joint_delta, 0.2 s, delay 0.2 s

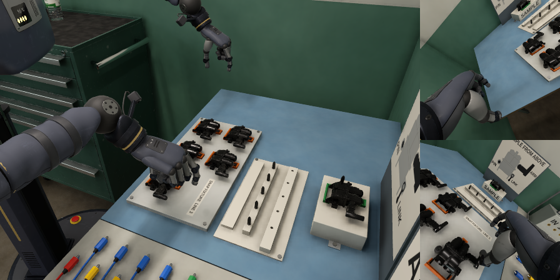R joints 25 55 -60 125 5 -72 83, 456 -220 65, 13 6 -99, 97 -21 11, 43, tips 16 8 120, 15 87 123, 6 44 74, -10 40 66, -22 39 59. L joints 86 63 -110 98 70 -31 22, 567 297 122, 1 0 -100, -91 42 -1, 45, tips 15 -6 124, 15 -87 125, 6 -44 74, -10 -40 66, -22 -39 60. Torso joints 769. Base. Camera 533 -741 552, 0 81 -59, 100 -1 -2

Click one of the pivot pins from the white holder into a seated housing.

R655494473294701656190474t501518487i502482485m500500500r500500500l500500500 L501500500500502499499499t500500500i500500500m500500500r500500500l500500500 B500500500
